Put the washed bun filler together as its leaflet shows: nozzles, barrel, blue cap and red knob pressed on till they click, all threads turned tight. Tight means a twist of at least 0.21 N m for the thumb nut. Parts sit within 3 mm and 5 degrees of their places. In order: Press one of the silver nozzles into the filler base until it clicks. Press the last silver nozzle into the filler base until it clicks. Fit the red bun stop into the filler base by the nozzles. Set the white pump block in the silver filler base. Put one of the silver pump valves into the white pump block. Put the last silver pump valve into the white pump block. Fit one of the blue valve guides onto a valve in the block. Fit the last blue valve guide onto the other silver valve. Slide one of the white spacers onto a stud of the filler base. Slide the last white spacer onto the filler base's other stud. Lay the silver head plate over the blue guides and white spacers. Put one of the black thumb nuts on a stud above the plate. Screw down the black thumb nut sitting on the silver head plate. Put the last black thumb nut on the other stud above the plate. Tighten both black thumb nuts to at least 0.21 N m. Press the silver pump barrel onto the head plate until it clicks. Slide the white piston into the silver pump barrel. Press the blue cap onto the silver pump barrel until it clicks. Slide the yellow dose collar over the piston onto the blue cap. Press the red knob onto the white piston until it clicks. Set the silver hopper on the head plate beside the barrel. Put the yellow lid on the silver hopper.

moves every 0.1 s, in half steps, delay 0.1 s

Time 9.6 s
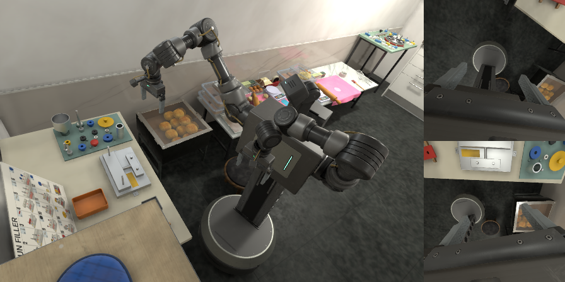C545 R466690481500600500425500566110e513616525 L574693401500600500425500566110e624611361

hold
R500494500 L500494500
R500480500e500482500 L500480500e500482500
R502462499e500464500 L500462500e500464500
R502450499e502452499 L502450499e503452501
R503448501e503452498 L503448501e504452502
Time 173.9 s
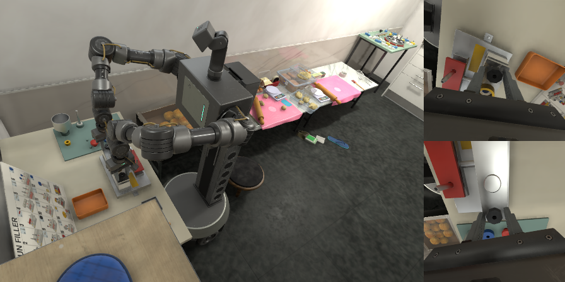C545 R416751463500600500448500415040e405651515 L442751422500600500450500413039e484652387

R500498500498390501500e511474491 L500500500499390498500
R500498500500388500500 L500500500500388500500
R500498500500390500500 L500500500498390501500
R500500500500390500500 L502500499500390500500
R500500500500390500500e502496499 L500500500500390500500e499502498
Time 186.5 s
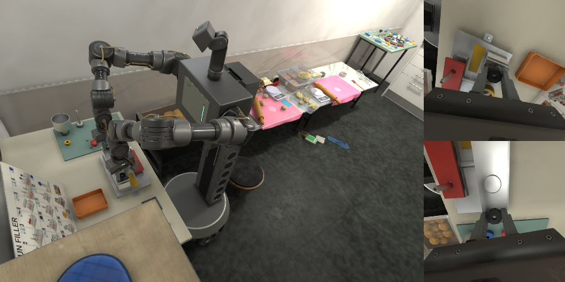C545 R415751463500600500414500449029e403657517 L442751422500600500415500448028e483644393

R500498500500610500500e500500500 L500500500500610500500e500502500
R500498500500612500500e502494499 L500500500500612500500
R500498500500612500500 L500500500500612500500
R500498500500610500500 L500500500500610500500
R500498500500588500500e498510501 L500500500500588500500
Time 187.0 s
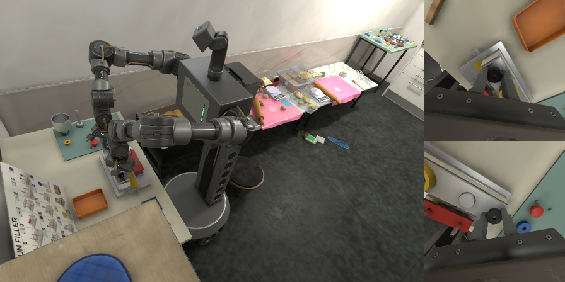C545 R415751463500600500414500552029e403659518 L442751422500600500414500550028e483642395

R500498500500544500500 L500500500500544500500
R500498500500514500500 L500500500500514500500
hold
hold
R500498500500500500511 L500500500500500500511
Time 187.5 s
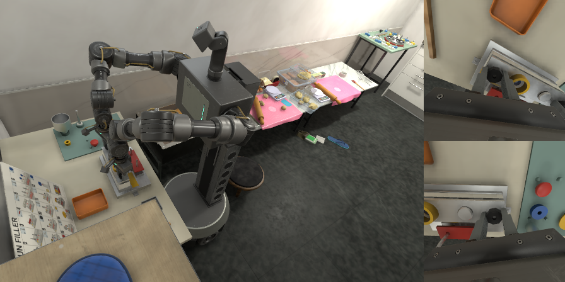C545 R415751463500600500426500568029e403659518 L442751422500600500425500566028e483641396

hold
hold
hold
hold
hold
R501500502500476500500 L500498500500476500500
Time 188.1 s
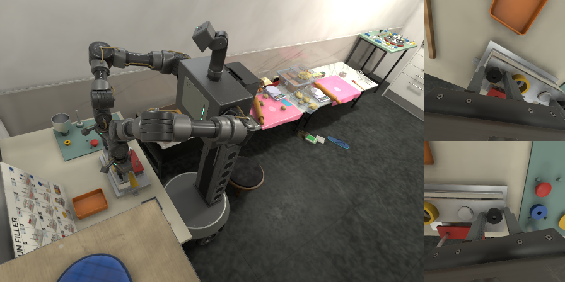C545 R415751463500600500426500568040e403659518 L442751422500600500425500566039e483641396

R501500502500434500500 L500498500500434500500
R500500500500402500500 L500500500500402500500
R501500497500392500500e507478491 L502502499500392500500
R502500499500390500500 L502500499500390500500
R503500501500390500500 L502500499498390501500
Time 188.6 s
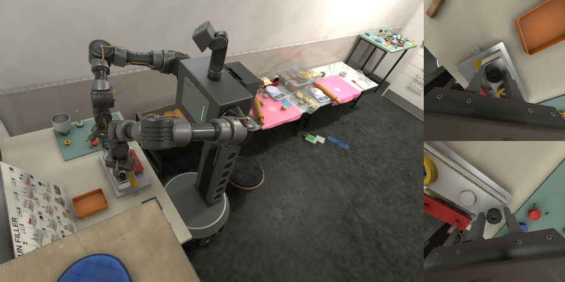C545 R416751463500600500401500486040e404655517 L442751422500600500401500485039e483646392

R500500500500388500500 L500500500498388501500
R500500500500388500500e508478490 L500500500500390500500
R500498500500390500500 L498500501500390500500
R500498500500390500500 L500500500500390500500
R500500500500390500500e508478493 L500500500500390500500e501518490
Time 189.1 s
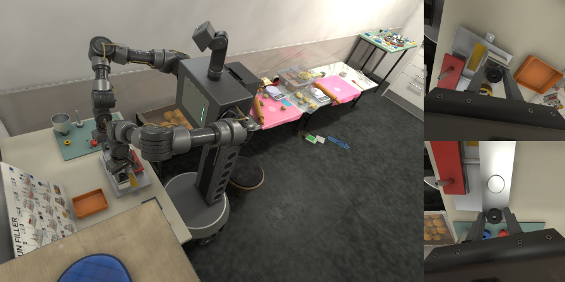C545 R416751463500600500457501410040e405651515 L442751422500600500458500409039e484652388

R500500500498390501500 L500500500500390500500
R500500500498388501500 L501500502500388500500
R501500502500388500500e511478491 L501500502500388500500
R500498500500390500500e508484493 L500498500500390500500
R500498500500392500500e502498499 L502500499500390500500e500504500
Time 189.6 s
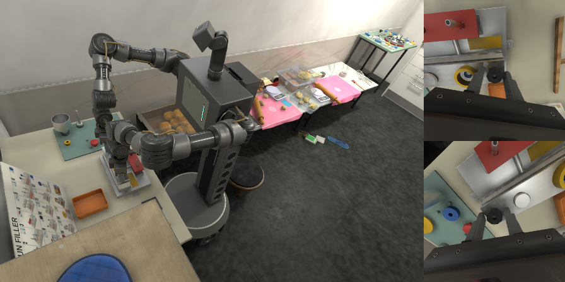C545 R416751463500600500542500409040e408646513 L442751422500600500543500410039e485658385

R500498500500390500500 L500500500500390500500
R501500502500390500500e498506501 L499500503500390500500e499498503
R500500500500390500500 L500498500500390500500e499492503
R500500500500388500500e498502501 L502498499499388498500
R500500500500388500500e499502503 L502500499500390500500e497500499
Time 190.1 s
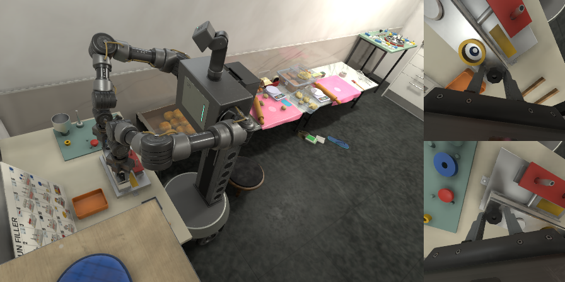C545 R415751463500600500600500494040e408646513 L442751422500600500600500496039e485658385

R502500499500390500500 L500502500500390500500e500502500
R500500500500390500500e498500501 L498500501500390500500e501498502
R500498500500390500500 L500500500500390500500e498500504
R500500500500390500500e499496503 L502498499500390500500
R500500500500390500500e498504504 L502500499500390500500e500498500
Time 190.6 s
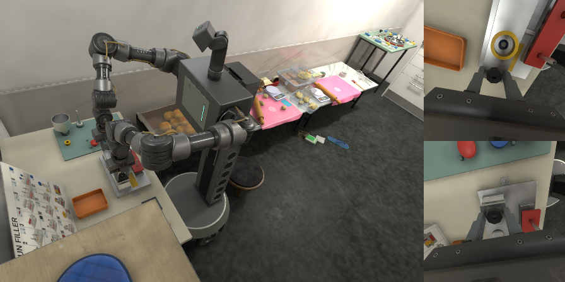C545 R415751463500600500568500573040e408645513 L442751422500600500567500574039e484658385

R500500500500390500500 L500500500500388500500e500498500
R500500500500390500500 L498500501500390500500
R501500502500412500500 L500500500500412500500
R503500501500454500500 L502500499500454500500
hold
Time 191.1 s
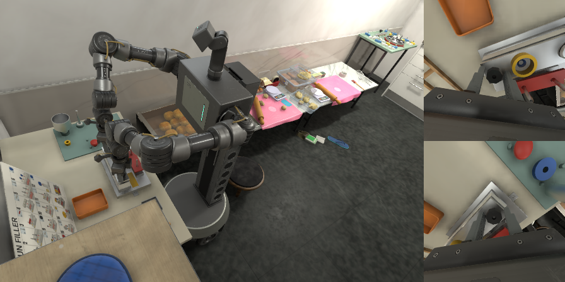C545 R416751463500600500496500600040e409644512 L442751422500600500494500600039e485660385

hold
R498500501500500500460 L501500502500502500460
hold
hold
hold
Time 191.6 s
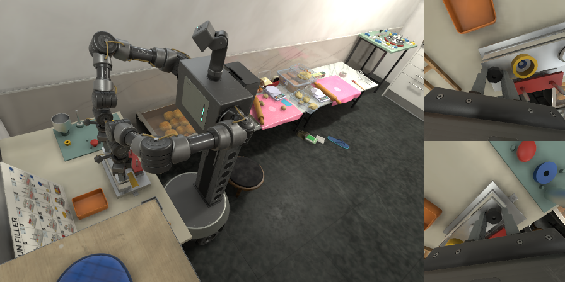C545 R415751463500600500495500600029e409644512 L442751422500600500494500600028e485660385

hold
hold
R500500500500524500500 L500500500500522500500
R500500500500568500500 L500500500502564499500e500482504
R500500500500600500500 L500500500502596499500
R500500500500610500500 L500500500500608500500
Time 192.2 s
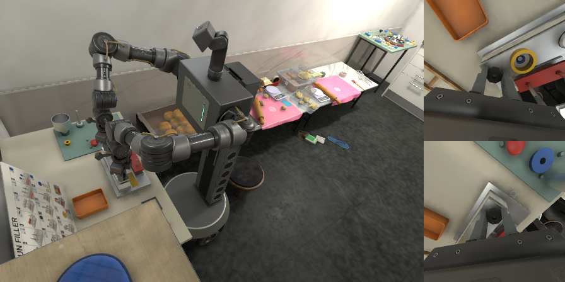C545 R415751463500600500535500594029e408646513 L442751422500600500532500595028e484657385

R500500500500612500500 L500500500500608500500e500476507
R500500500500614500500 L500500500500610500500
R500500500500612500500 L501500502500610500500
R500500500499612498500 L501500502500610500500e498476513
R500498500499612498500 L501500502500608500500
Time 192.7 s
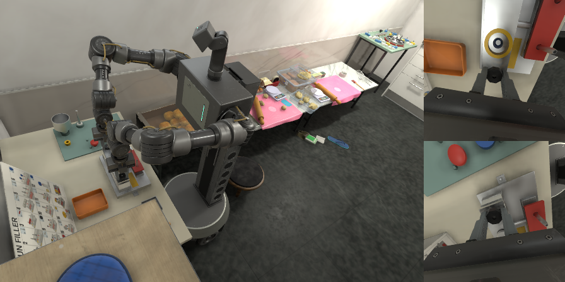C545 R415751463500600500599500513029e405652516 L442751422500600500598500518028e484652388

R500498500500614500500e494516506 L501500502500608500500
R500498500500614500500 L501500502500610500500
R500498500500612500500 L501500502499610498500e495476519
R500498500500612500500 L501500502499608498500
R500498500500612500500 L501500502499610498500
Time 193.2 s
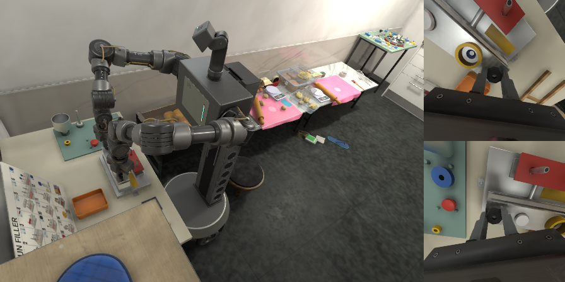C545 R415751463500600500564500423029e403657517 L442751422500600500571500430028e484646391

R500498500500612500500e498506504 L501500502500608500500e498492508
R500498500500614500500e502492499 L501500502500610500500e499498503
R500498500500612500500 L501500502500608500500e498502501
R500498500500612500500e499500503 L501500502500610500500e498502501
R500498500500612500500e502494499 L501500502500608500500e499504498
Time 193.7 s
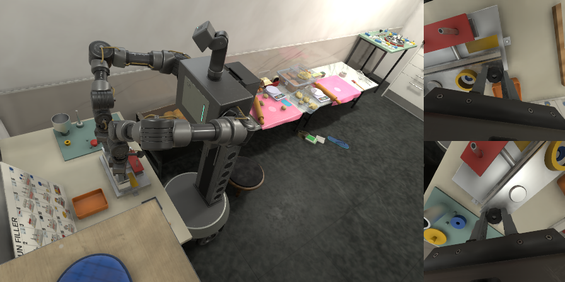C545 R415751463500600500471500404029e403658517 L442751422500600500482500402028e483645392

R500498500500612500500 L501500502500610500500
R500498500500614500500e500500500 L500500500500610500500e500500500
R500498500500612500500e502492499 L500500500500608500500
R500498500500612500500 L500500500500608500500e501504497
R500498500500612500500e500500500 L500500500500610500500
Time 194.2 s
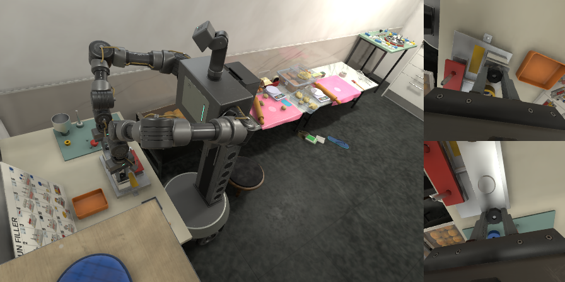C545 R415751463500600500407500463029e403658518 L442751422500600500413500450028e483644393

R500498500500614500500e502494499 L500500500500610500500e501504497
R500498500500614500500 L500500500500610500500
R500498500500590500500 L500500500500586500500
R500498500500548500500 L500500500500548500500
hold
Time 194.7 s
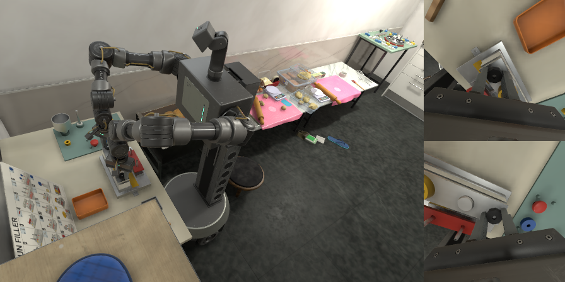C545 R415751463500600500409500541029e403659518 L442751422500600500403500524028e483643394

hold
hold
hold
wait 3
R500496500500534500500
R500496500500562500500e500502500
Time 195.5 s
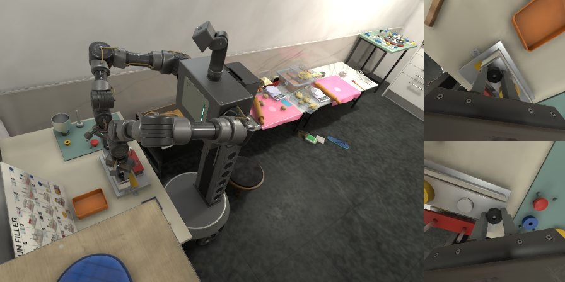C545 R415751463500600500415500553029e403660518 L442751422500600500403500525028e483643394

R500496500500554500500
hold
hold
hold
hold
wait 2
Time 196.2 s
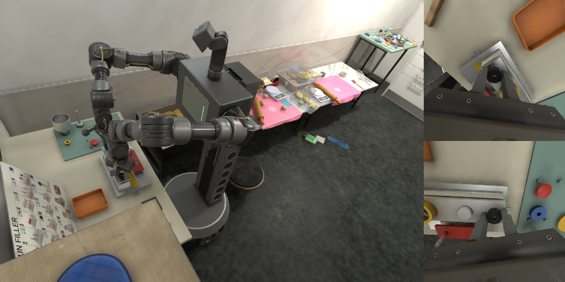C545 R416751463500600500425500566029e403660518 L442751422501600500403501525028e483643394

hold
L500500500500534500500
L500500500500562500500
L500500500500554500500
hold
hold
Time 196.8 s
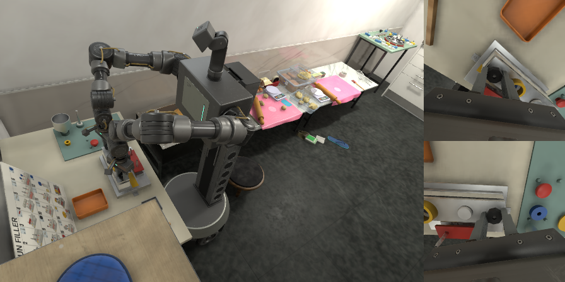C545 R416751463500600500425500566029e403660518 L442751422501600500414500551029e483642395

hold
L500500500500506500515
hold
hold
R500496500
R500496500500502500521 L501496502
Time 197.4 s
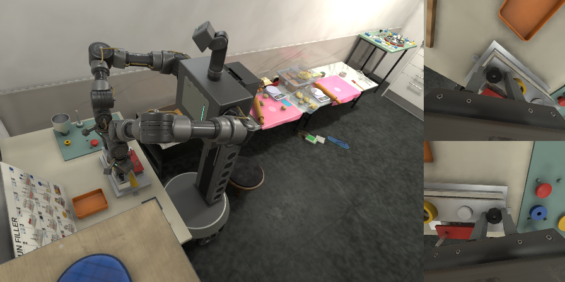C545 R416751463500600500425500566029e403660518 L442751422501600500415500553044e483642396

L501492502
R500492500 L502484499
R500484500e503482498 L503474498
R500474504e504470502 L508464493
R501460513500498500500 L518456483
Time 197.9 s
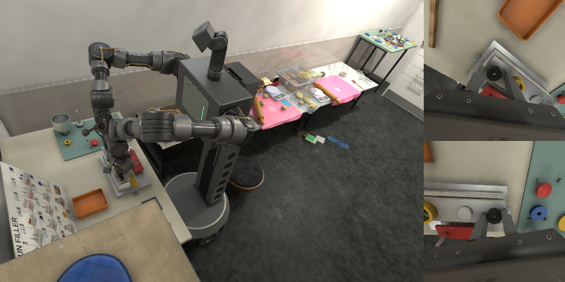C545 R416751463500600500425500566029e403658518 L442748422501600500415501553044e485638395

R501448530501494502523 L530452468
R508460549500488500500e496456544 L542452454
R507480568500482500500e496456556 L551460437
R506492585502476499500 L557464424500500500500e570474433
R506502601502472499505 L564466416500500500497e581482422
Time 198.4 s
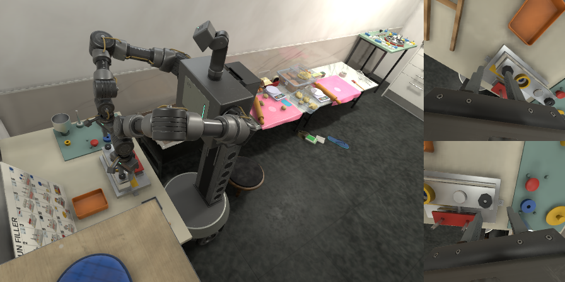C545 R416743477500600500417500556052e402648530 L453736408500600500415500553044e498629384

R508506607500470500500 L567464414e588496418
R508512604500470500500 L566468419e585498431
R508516595502474499500 L559476428e578500443
R506518578502478499503 L549486438e562502456
R503520561502484499500 L537494453e549510464
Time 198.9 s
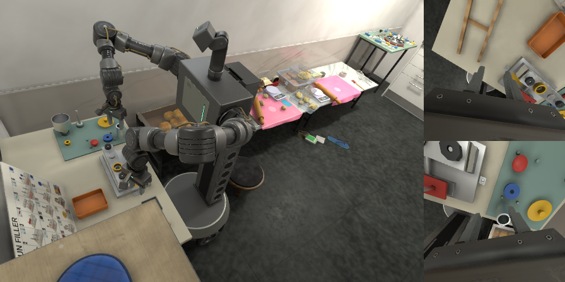C545 R418746501500600500406500535060e400650553 L469729389500600500415499553041e519628366

R502518538500488500500 L526500469e531516474
R501514521 L513506483e515520482
R501508509 L505506492e505516488
hold
hold
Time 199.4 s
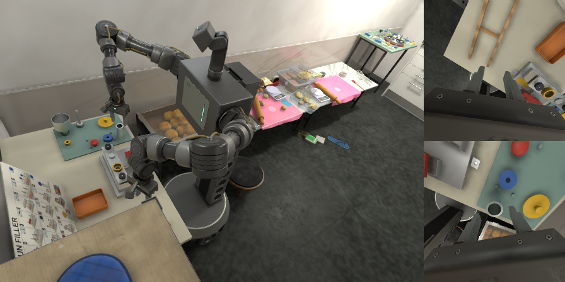C545 R418749507500600500404500530060e399652558 L473729384500600500415500553041e523632362

hold
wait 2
R500500500
R500502500
R500504500
hold
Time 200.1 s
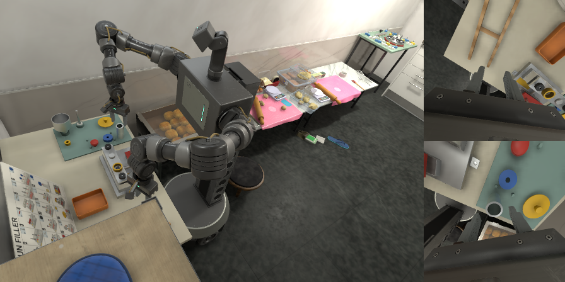C545 R418749507500600500404500530060e399653558 L473729384500600500415500553041e523632362

hold
hold
R502504499
R502510499
R500520500
R500532500
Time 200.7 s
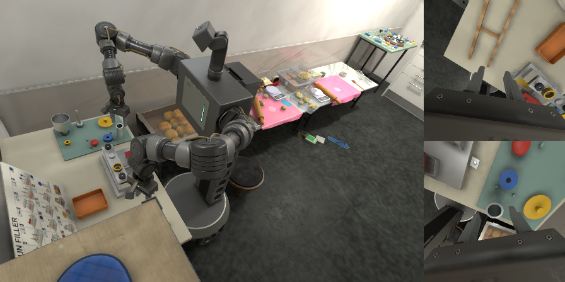C545 R418751507500600500404500530060e399654557 L473729384500600500415500553041e523632362

R500544500
R500550500
R500546500
R501538502
R501526502
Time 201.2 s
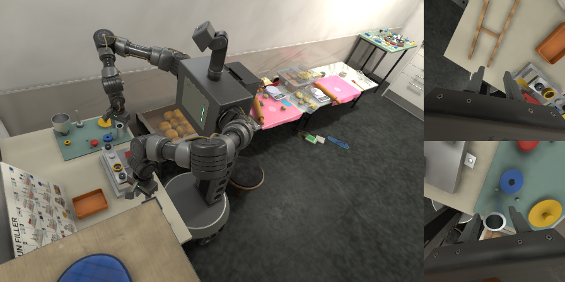C545 R418763507500600500404500530060e397663555 L473729384500600500415500553041e523632362

R500516500
hold
hold
R500500500500500500460
R500500500500500500460
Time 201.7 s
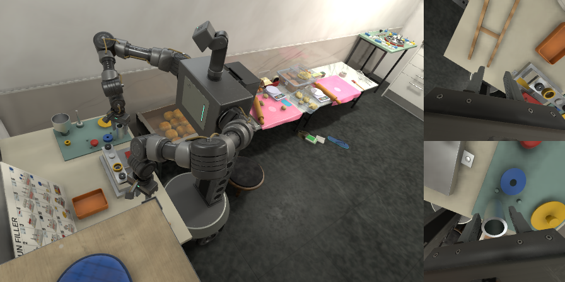C545 R418765507500600500404500530060e397665555 L473729384500600500415500553041e523632362

R500500500500500500460
R500500500500500500460
R500500500500500500490
R500500500500500500490
R500500500500500500490
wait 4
R500492500
R500482500
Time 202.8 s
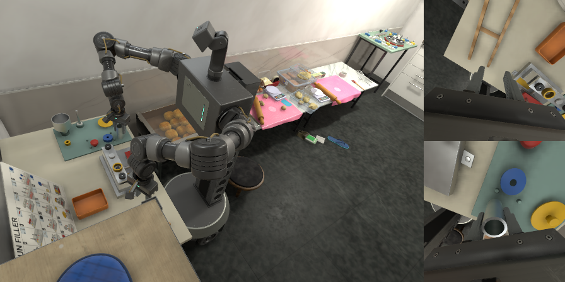C545 R418764507500600500404500530039e397665555 L473729384500600500415500553041e523632362

R500466500
R503450501
R501430497e509444507
R502418492500498500500e513432502
R501418478500496500500
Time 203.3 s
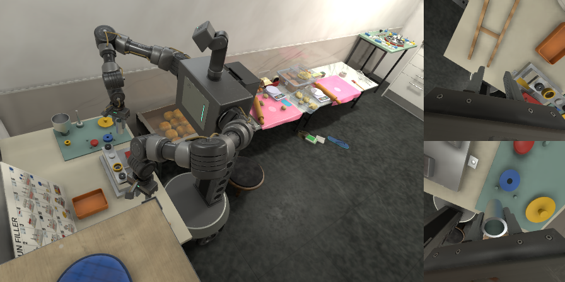C545 R419748506500600499404500529039e399654557 L473729384500600500415500553041e523632362

R504428463502492499500
R505444441502490499500
R506456420500486500500
R509466404500484500500
R510472394500482500500
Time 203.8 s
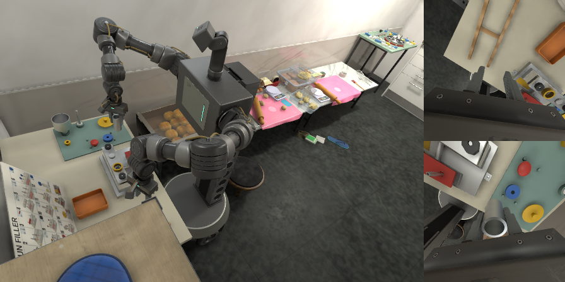C545 R420736487500600500402500518039e401643543 L473729384500600500415500553041e523632362

R509476390500480500500e519480398
R509480393500480500500e525480401
R509480393498480501500
R509484397498482501500
R507492410498484501500
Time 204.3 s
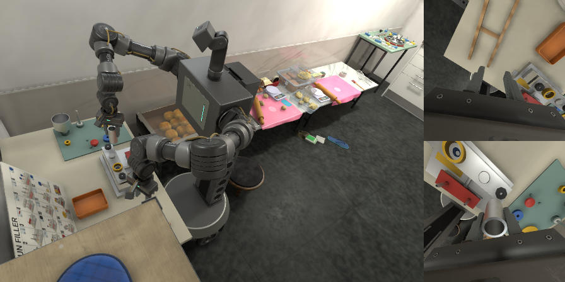C545 R422731462500600500400500502039e408640518 L473729384500600500415500553041e523632362

R507506429498488501500
R504516451498492501500
R503520470500494500500
R501518486
R500514496
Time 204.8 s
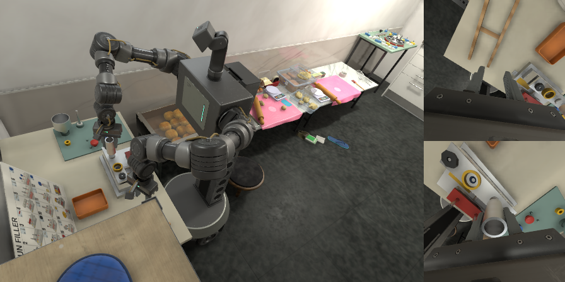C545 R423735450500600501400500495039e412643506 L473729384500600500415500553041e523632362

R500508500
hold
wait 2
R500502500
R500506500
R501512502
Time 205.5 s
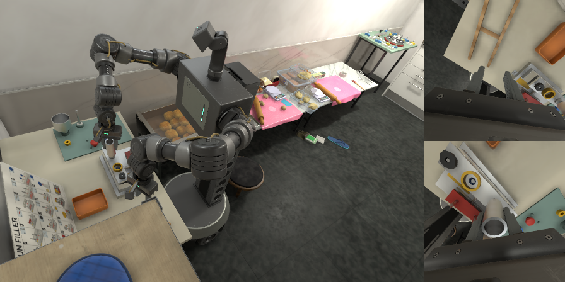C545 R423737450500600500400500495039e412644506 L473729384500600500415500553041e523632362

R501518502
R501520502
R500520500
R500514500
R500508500e501502497
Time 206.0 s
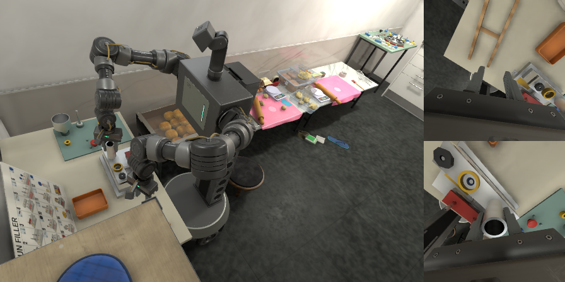C545 R423741450500600500400500495039e411648505 L473729384500600500415500553041e523632362

Re502496499
hold
hold
R500504500
R500508500
R500512500
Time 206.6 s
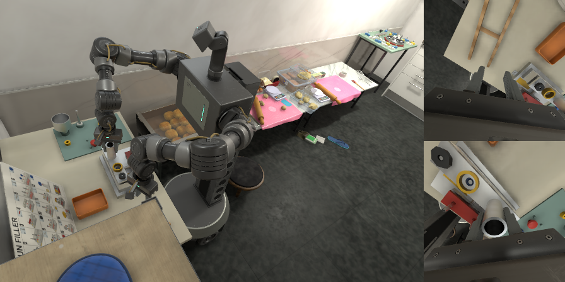C545 R423741450500600500400500495039e411647505 L473729384500600500415500553041e523632362

R500518500
R500520500
R500522500
R500522500500500500500
R500520500
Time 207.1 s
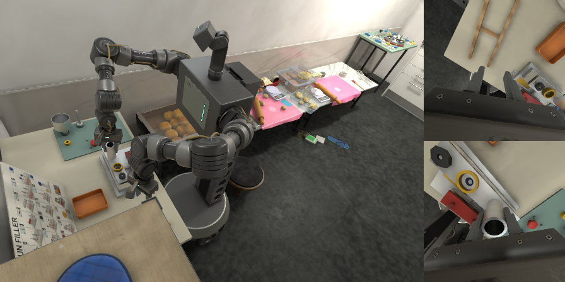C545 R423742451500600500400500495039e411647505 L473729385500600500415500553041e523632362

R500514500
R500506500
R500498500
R500492500
hold
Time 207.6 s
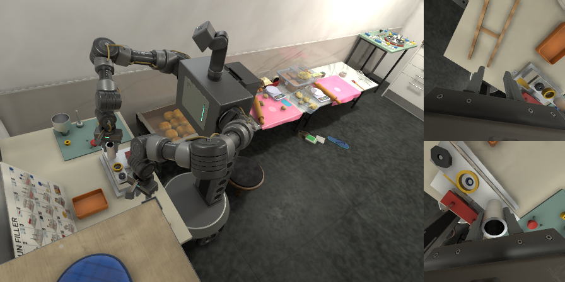C545 R423742451500600500400500495039e411647506 L473730384500600500415500553041e523632362

hold
hold
hold
R500492500500500500521
hold
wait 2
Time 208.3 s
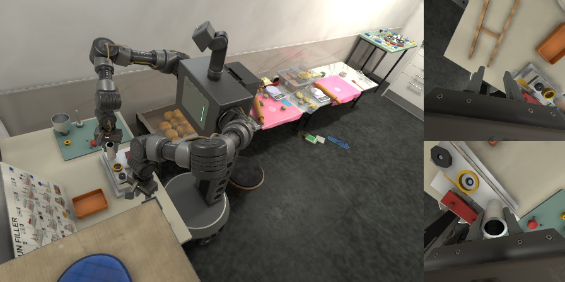C545 R423741450500600500400500495055e411647506 L473729384500600500415500553041e523631362

hold
hold
R500500500
R502496499
R502488499
